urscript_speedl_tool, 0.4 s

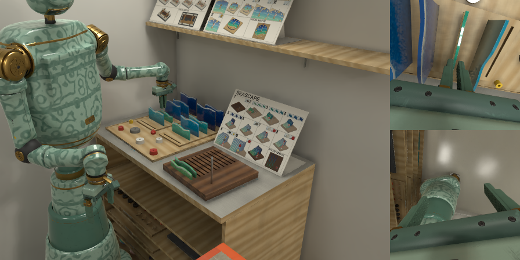R -328 785 1040, 0 100 0, -36 0 -93, 110. L -180 730 1932, 0 100 -1, -77 0 -63, 9. Base. Camera 1707, 0 41 91, 100 -1 0

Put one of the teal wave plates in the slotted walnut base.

speedl(in_tool([0.000, 0.000, 0.000, 0.00, 0.00, 0.00]), a=5) # right
rq_move(0) # right
speedl(in_tool([0.003, -0.001, 0.066, 0.00, 0.00, 0.00]), a=5) # left
rq_move(204) # left
set_base([0.000, 0.000, 0.000])
